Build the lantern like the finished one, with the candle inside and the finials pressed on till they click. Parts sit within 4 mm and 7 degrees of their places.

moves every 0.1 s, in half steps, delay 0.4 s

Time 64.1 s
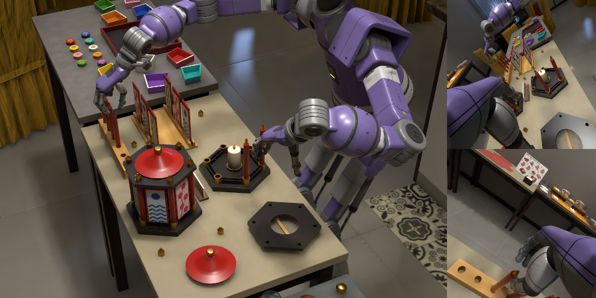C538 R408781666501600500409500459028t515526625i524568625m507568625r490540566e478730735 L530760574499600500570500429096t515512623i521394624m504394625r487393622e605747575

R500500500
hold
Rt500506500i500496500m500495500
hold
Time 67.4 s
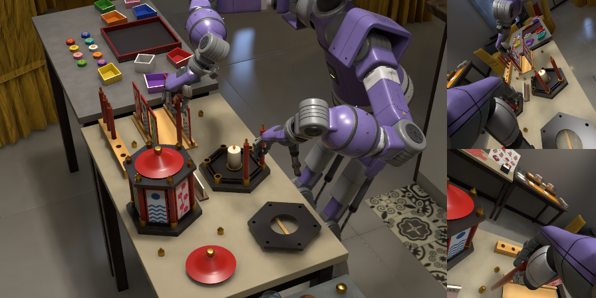C538 R465774655496600500400496493008t515536625i524558625m507559626r490543556e477725731 L530760574499600500570500429096t515512623i521394624m504394625r487393622e605747575

R614502511e515430441
R614502511e525432428
R611508511e537434417
R591518510e530468428
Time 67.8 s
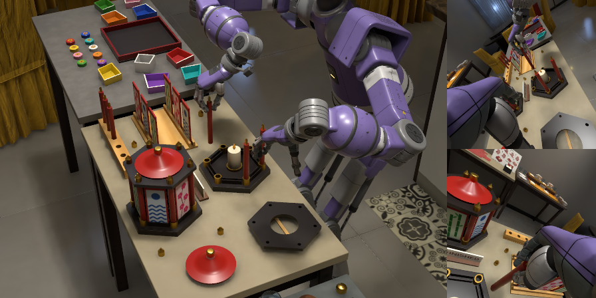C538 R489774657496600500400496493008t515536625i524558625m507559626r490543556e478717724 L530760574499600500570500429096t515512623i521394624m504394625r487393622e605747575

R554532506e521502449 L500498500500500500500
R523538504
R506516500
hold
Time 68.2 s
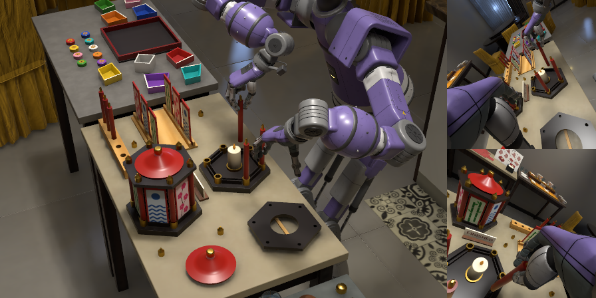C538 R511775660496600500400496493008t515536625i524558625m507559626r490543556e485705709 L530759574499600500570500429096t515512623i521394624m504394625r487393622e605747575

hold
hold
hold
R499506501
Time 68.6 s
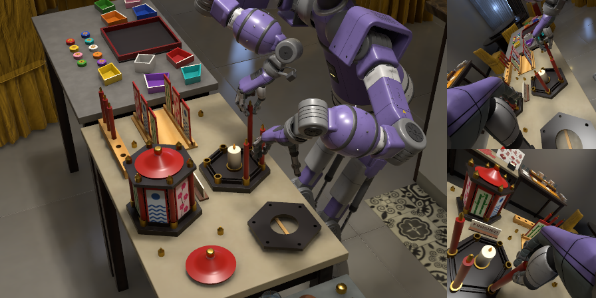C538 R514780660497600501400497493008t515536625i524558625m507559626r490543556e485708705 L530760574500600500570500429096t515512623i521394624m504394625r487393622e605746575

R497510503
R499512501
R500512500
R501516501
R501522501
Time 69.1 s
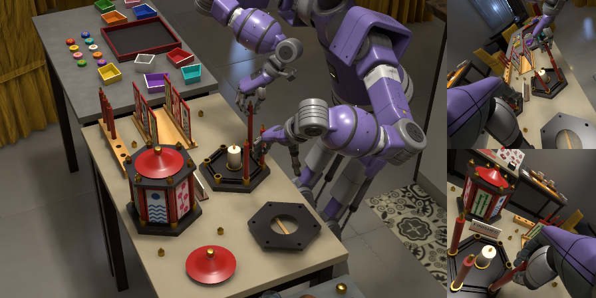C538 R514780660497600501400497493008t515536625i524558625m507559626r490543556e485709706 L530760574500600500570500429096t515512623i521394624m504394625r487393622e605746575

R500526500
R500524500
R500514500
hold
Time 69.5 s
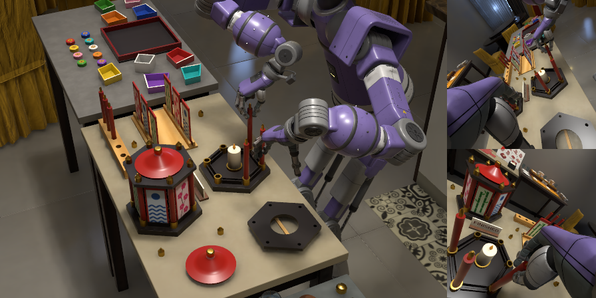C538 R513783661497600501400497493008t515536625i524558625m507559626r490543556e485711705 L530760574500600500570500429096t515512623i521394624m504394625r487393622e605746575

hold
R500502500t500507498i499497499m500496498
Rt500501500i500499500m500499500
Rt500499500i500501500m500501500
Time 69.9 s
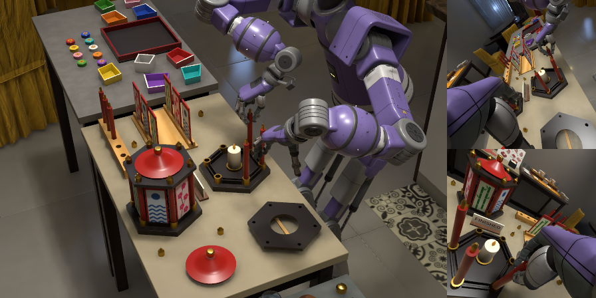C538 R513787661497600501400497493008t515536625i524558625m507559626r490543556e485713704 L530760574500600500570500429096t515512623i521394624m504394625r487393622e605746575

Rt500499500i500502500m500502500
Rt500498500i500503500m500503500
Rt500498500i500503500m500503500
Rt500491500i500508500m500507500r500499504
Rt500492499r500499505
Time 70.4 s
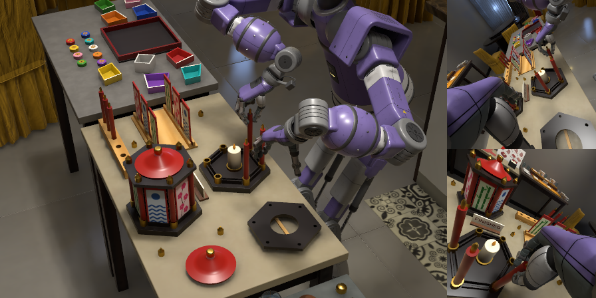C538 R513787661497600501400497493011t515534625i524560625m507561626r490543556e485713704 L530760574500600500570500429096t515512623i521394624m504394625r487393622e605746575

Rr500499506
Rr500499505
Rr500499505
hold
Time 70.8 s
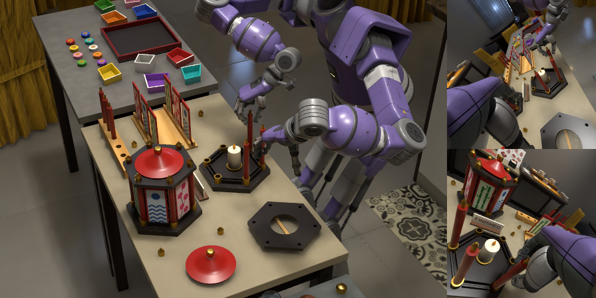C538 R513788661497600501400497493022t515529625i524566625m507566626r490542558e485713704 L530760574500600500570500429096t515512623i521394624m504394625r487393622e605746575

R500488500r500499502
R500468500
R493442502
R479420502500498500500e496442537
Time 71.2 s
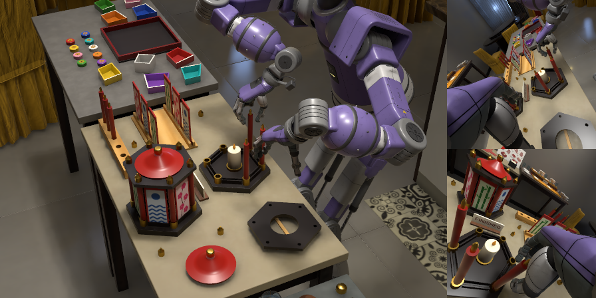C538 R513788661497600501400497493029t515525624i524569625m507569626r490541565e485713704 L530760574500600500570500429096t515512623i521394624m504394625r487393622e605746575

R451428507500496500500
R420466514501492499500
R396492517500490500500
R388506517500490500500e482502597
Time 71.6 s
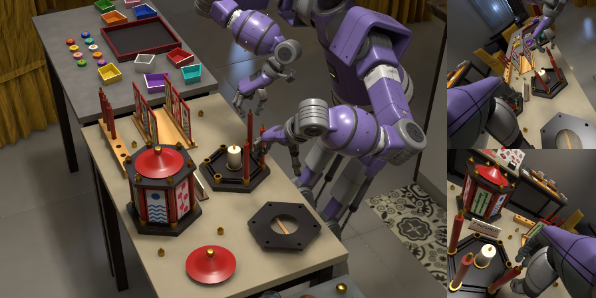C538 R511776661497600500400497492029t515525624i524569625m507569626r490540566e485706709 L530760574500600500570500429096t515512623i521394624m504394625r487393622e605746575

R389506516500490500500e489502590
R392504515500490500500e494506581
R390504517500490500500
R390506517499490499500
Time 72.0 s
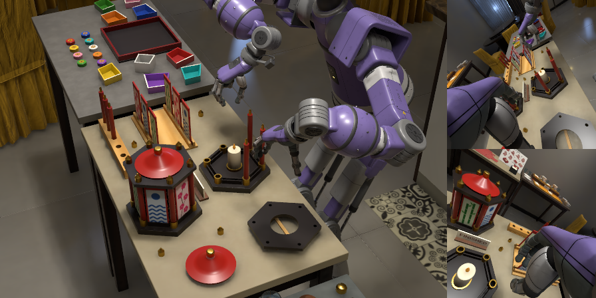C538 R492772664498600501401498486029t515525624i524569625m507569626r490540566e480703729 L530760574500600500570500429096t515512623i521394624m504394625r487393622e604747575

R388506517499490499500
R390506517500490500500e502514540
R392506515499490501500e503508527
R389504516499490501500e501512517
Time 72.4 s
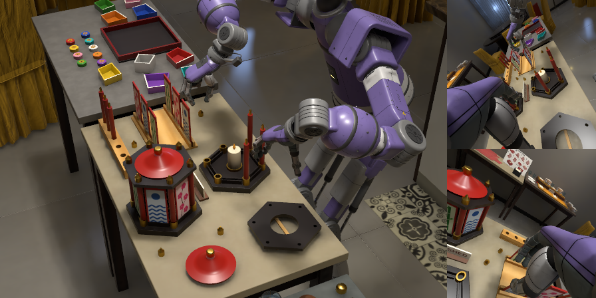C538 R468773667499600501402499478029t515525624i524569625m507569626r490540566e479705744 L530760574500600500570500429096t515512623i521394624m504394625r487393622e604747575

R392506515500490500500e499516510
R392508515499490499500e497514497
R392506515499490499500
R392506515500490500500
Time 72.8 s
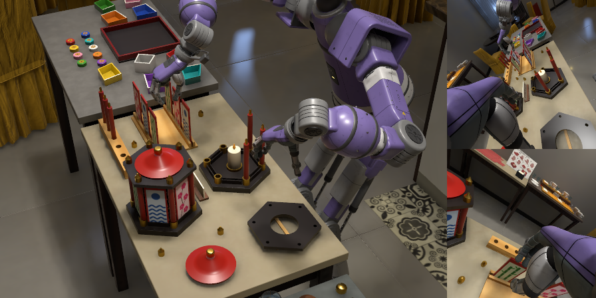C538 R445774671499600501404499471029t515525624i524569625m507569626r490540566e480708751 L530760574500600500570500429096t515512623i521394624m504394625r487393622e604747575

R393508514499490501500
R390512514499492501500
R414528509500492500500
R451556504
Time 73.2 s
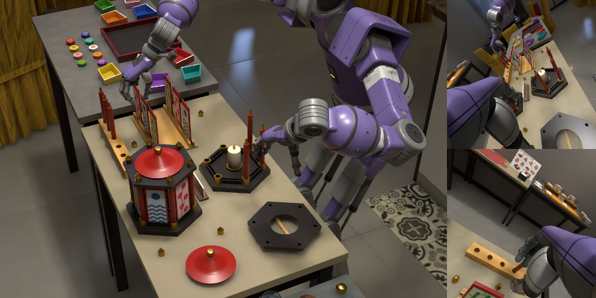C538 R422775674500600501407500464029t515525624i524569625m507569626r490540566e479712749 L530760574500600500570500429096t515512623i521394624m504394625r487393622e605747575

R482568500
R496562499499500501500e499528489
R500542497e500514492
R503520497
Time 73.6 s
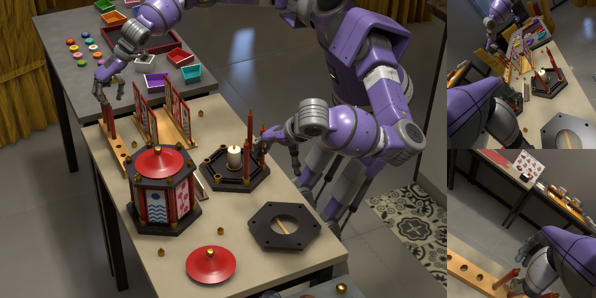C538 R404780677500600501409501459029t515525624i524569625m507569626r490540566e477718742 L530760574500600500570500429096t515512623i521394624m504394625r487393622e605747575

hold
hold
R500500500
Rt500504500i499495500m500494499
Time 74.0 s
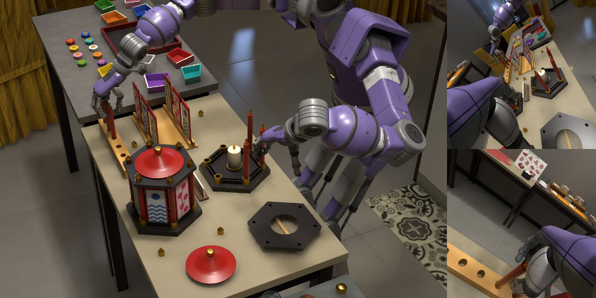C538 R403791677500600500409500459029t515525624i524569625m507569626r490540566e477724738 L530760574500600500570500429096t515512623i521394624m504394625r487393622e604747575

hold
Ri500495500m500494499
Rt500503500i500495500m500495500
Rt500503500i500495500m500496500
Rt500503500i500495500m500496500
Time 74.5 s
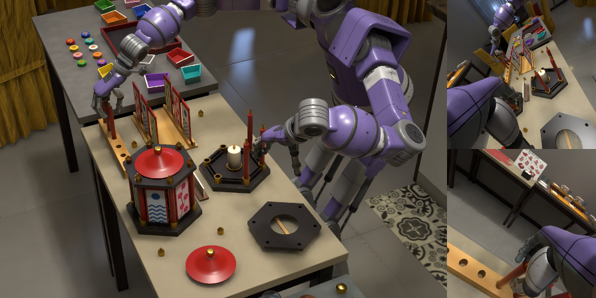C538 R403791677500600500409500459022t515528624i524565625m507564625r490540566e477724738 L530760574500600500570500429096t515512623i521394624m504394625r487393622e604747575

Rt500503500i500495500m500495500
Rt500504500i500495500
Rt500499500i500495500m499501500
Rt500501500i500499500m499499500
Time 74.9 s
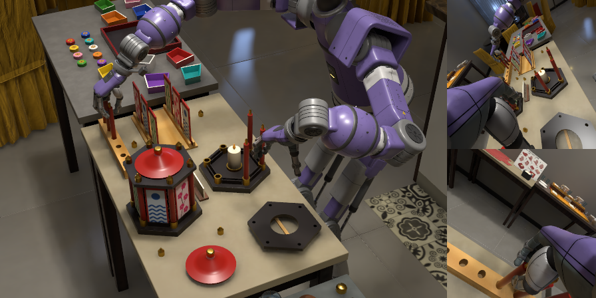C538 R403791677500600500409500459014t515531624i524560625m507559625r490540566e477724738 L530760574500600500570500429096t515512623i521394624m504394625r487393622e604747575

Rt500507498i499498498m499496498
Rt501512497i499497498m500494498r500500497
R500490500t501509498m500496499
R500472500t501509498i499496499m500495498r500500497
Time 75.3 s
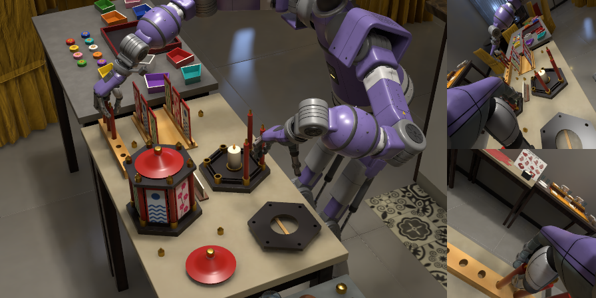C538 R403791677500600500409500459011t515530625i524555626m506558625r490540566e477724738 L530760574500600500570500429096t515512623i521394624m504394625r487393622e604747575

R500454500r500500497
R501442499
R516442482r500500497
R543454455
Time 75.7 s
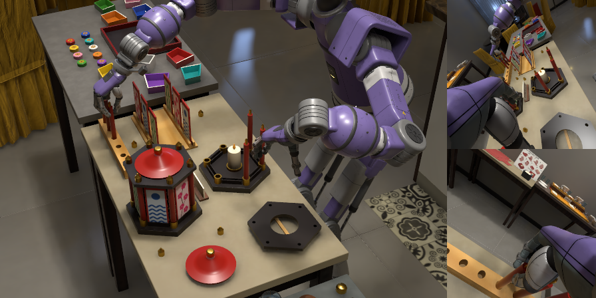C538 R403790677500600500409500459009t515533624i524556625m506557626r490540563e477724738 L530760574500600500570500429096t515512623i521394624m504394625r487393622e604747575

R565470434r500501497e502468489
R573484428e502470477
R575492425500500500500t500510497i499495498m500494497r500501498e503474470
R577496424t500512496i499494498r500501499
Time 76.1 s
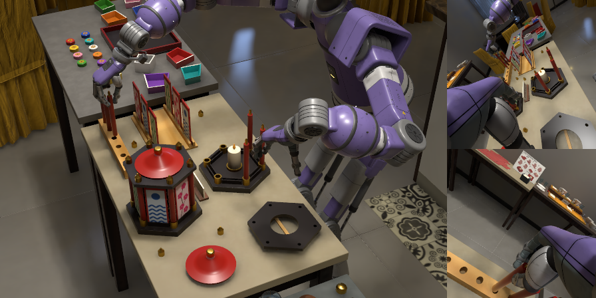C538 R407777673500600500409500459009t515533624i524556625m506557626r490540559e477717740 L530760574500600500570500429096t515512623i521394624m504394625r487393622e604747575

R577496427500500500500m500493497r500501499
R578496428r500501499
R583496432r500501499
R588498439t501512496m499493497e508482459
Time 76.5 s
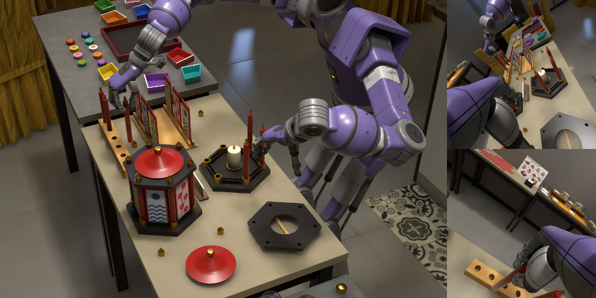C538 R421775659499600500409499459008t515533624i524555625m506557625r490541557e478713736 L530760574500600500570500429096t515512623i521394624m504394625r487393622e604747575

R592498446500500503500
R595498454
R598496460
R599500465e512486463
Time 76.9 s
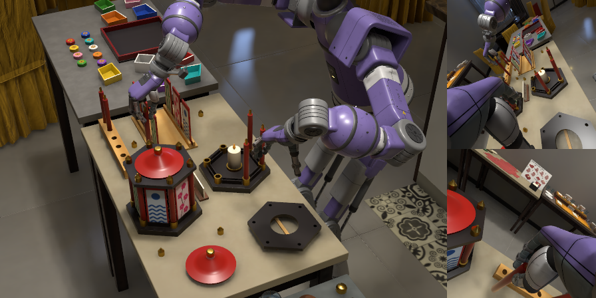C538 R438774644499600500409499459008t515533624i524555625m507557625r490543556e479711728 L530760574500600500570500429096t515512623i521394624m504394625r487393622e604747575

R603502466e515486457
R602500468e516488455
R600504469e517496451
R599504468501500501500e521496447
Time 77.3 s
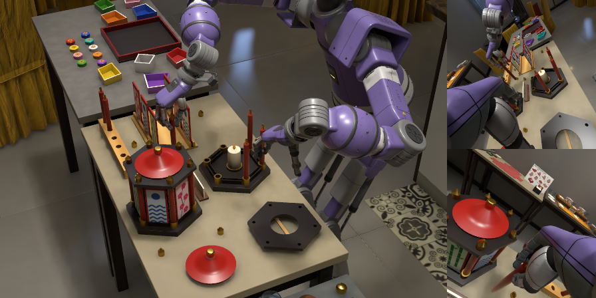C538 R461774634498600500409498459008t515533624i524555625m506557625r490543556e481706718 L530760574500600500570500429096t515512623i521394624m504394625r487393622e604747575

R579518475e520502451
R546534488
R517534496
hold
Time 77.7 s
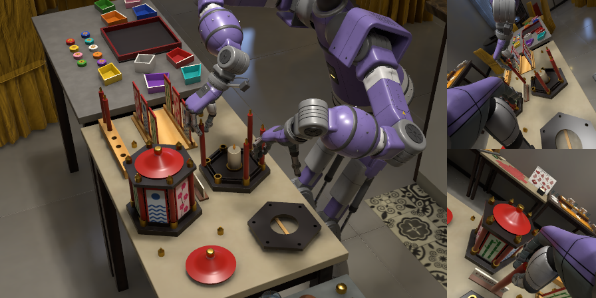C538 R482774627497600500409497459008t515533624i524555625m506557625r490543556e485705707 L530760574500600500570500429096t515512623i521394624m504394625r487393622e604747575

R500504500
hold
hold
hold
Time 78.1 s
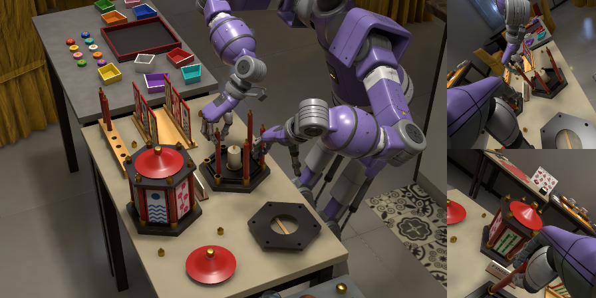C538 R489780626497600501409497459008t516533624i524555625m506557625r490543556e487707703 L530760574500600500570500429096t515512623i521394624m504394625r487393622e604747575

R497500497
R497500494
R498500496
hold
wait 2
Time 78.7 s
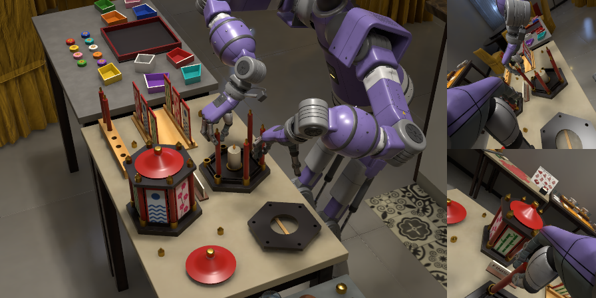C538 R488780625497600500409497459008t516533624i524555625m506557625r490543556e487708702 L530760574500600500570500429096t515512623i521394624m504394625r487393622e604747575

hold
R499502501
R499508501
R500518500
R500526500
R500530500
R500528500
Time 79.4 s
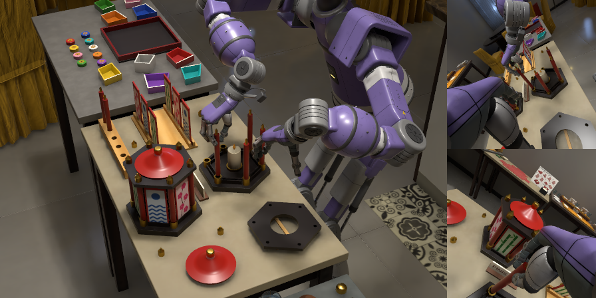C538 R488781625497600500409497459008t516533624i524555625m506557625r490543556e487708702 L530760574500600500570500429096t515512623i521394624m504394625r487393622e604747575

R500518500
hold
hold
hold
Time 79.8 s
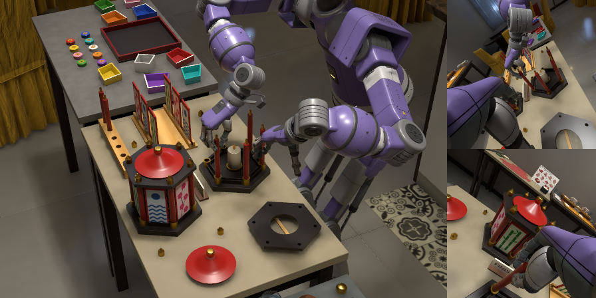C538 R488786625497600501409497459008t516533624i524555625m506557625r490543556e487712701 L530760574500600500570500429096t515512623i521394624m504394625r487393622e604747575

Rt500506498i499497499m500496498
Rt500501500i500499500m500499500
Rt500499500i500501500m500501500
Rt500499500i500502500m500502500
Rt500498500i500503500m500503500
Rt500498500i500503500m500503500
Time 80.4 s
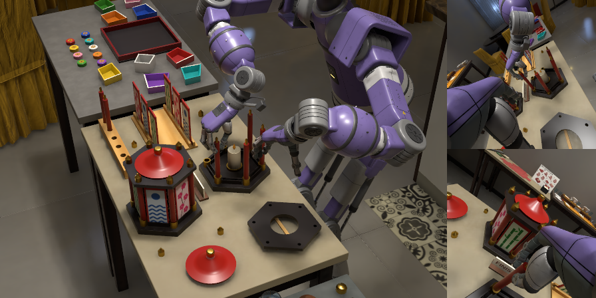C538 R488787625497600500409497459009t515532624i524555625m506557625r490543556e487713701 L530760574500600500570500429096t515512623i521394624m504394625r487393622e604747575

Rt500492500i500511500m500510500r500499504
Rt500494500r500498506
Rt500497500r500497507
Rr500499505
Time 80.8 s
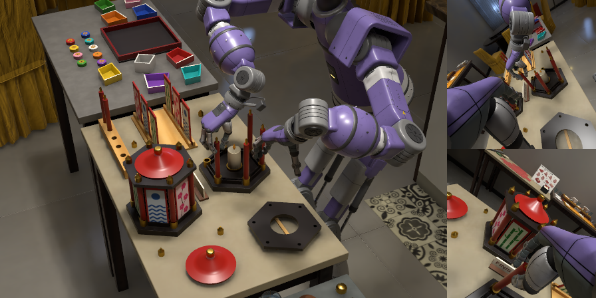C538 R488787625497600500409497459013t515531624i524558625m506559626r490543556e487713701 L530760574500600500570500429096t515512623i521394624m504394625r487393622e604747575

R500488500r500500504
R500468500e502476504
R494444503e501460514
R485420511r500500501e498452526
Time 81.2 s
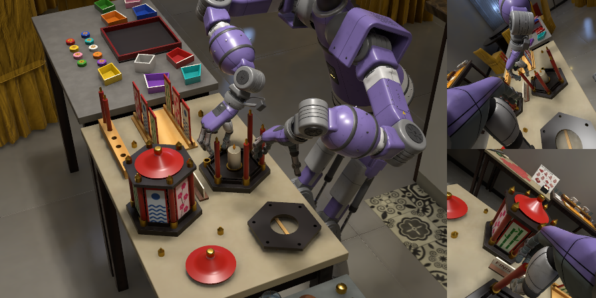C538 R488787625497600500409497459029t515525624i524568625m506569626r490540562e487712701 L530760574500600500570500429096t515512623i521394624m504394625r487393622e604747575

R463430526e488458549
R433464547e479480565
R414496562e472500582
R407502564499500499500e476504581
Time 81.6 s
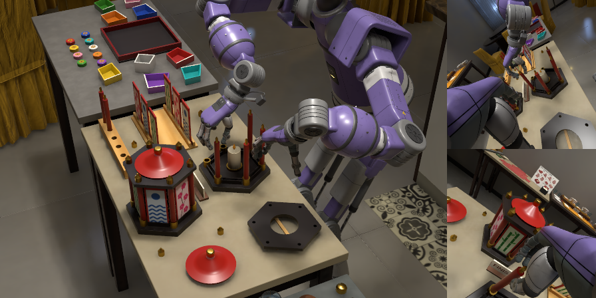C538 R487779626497600500409497459029t515525624i524568626m506569626r490540565e486705704 L530760574500600500570500429096t515512623i521394624m504394625r487393622e605747575

R411508563e481506577
R408504563
R411504563
R408506566500500500500
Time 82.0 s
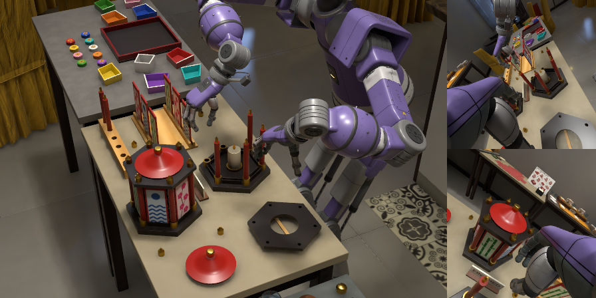C538 R475772634497600500409497459029t515525624i524568626m506569626r490540566e483703716 L530760574499600500570500429096t515512623i521394624m504394625r487393622e604747575

R411506563e496512555
R410506564e498510550
R410504564500500500500e499512545
R411506563e501512538
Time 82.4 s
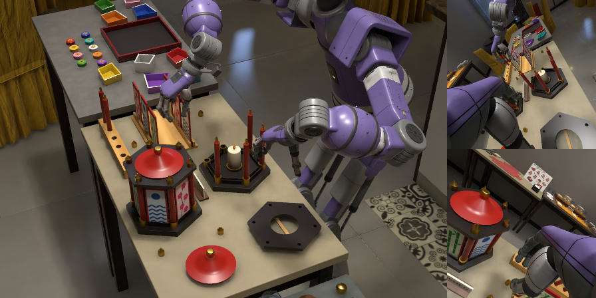C538 R454773649498600500409498459029t515525624i524568626m506569626r490540566e479706735 L530760574500600500570500429096t515512623i521394624m504394625r487393622e605747575

R407506564500500497500
R411506563
R410504564
R411506563
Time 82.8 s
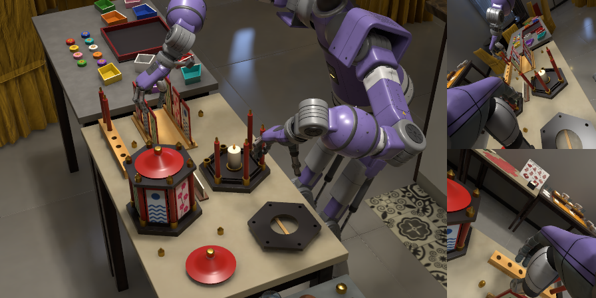C538 R434774663498600500409499459029t515525624i524568626m506569626r490540566e479708744 L530760574500600500570500429096t515512623i521394624m504394625r487393622e604747575

R410506561e499522499
R411512563e495522485
R428528550e495532479
R460556529
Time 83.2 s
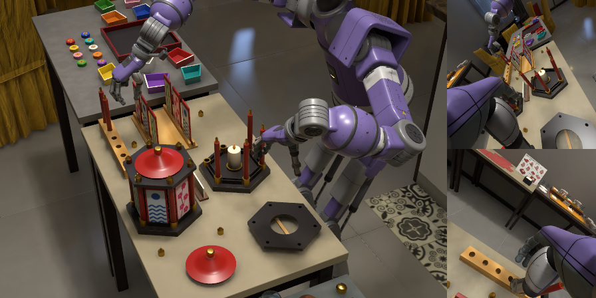C538 R418775674500600500409500459029t515525624i524568626m506569626r490540566e479712748 L530760574500600500570500429096t515512623i521394624m504394625r487393622e604747575

R485566511
R496562502
R499540499
R500518500
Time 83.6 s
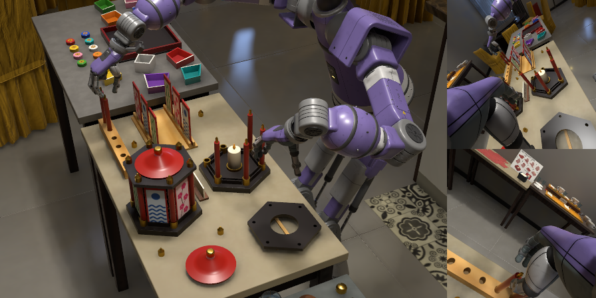C538 R399780688500600500409500459029t515525624i524568626m506569626r490540566e478720745 L530760574500600500570500429096t515512623i521394624m504394625r487393622e605747575

hold
hold
Rt500503500i500497500m500496500
Rt500505500i500494500m500494500
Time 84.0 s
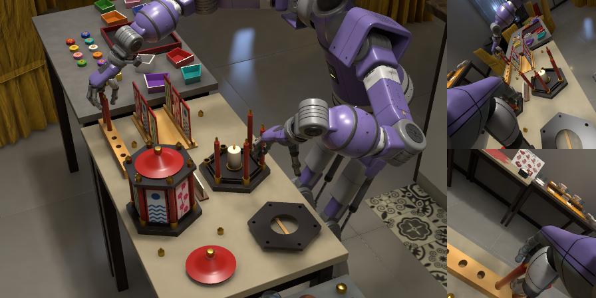C538 R398790688500600500409500459029t515525624i524568626m506569626r490540566e477725743 L530760574500600500570500429096t515512623i521394624m504394625r487393622e605747575

Rm500494499
Rt500504500i500494500m500494499
Rt500504500i500494500m500494500
Rt500504500i500494500
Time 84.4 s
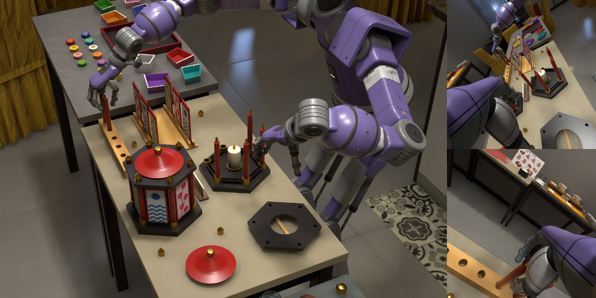C538 R398791688500600500409500459023t515527624i524566626m506566626r490540566e477725743 L530760574500600500570500429096t515512623i521394624m504394625r487393622e605747575

Rt500504500i500494500m500495500
Rt500499500i500494500
Rt500503499i499498499m500498499
Rt501510497i499497498m500497498r500500498
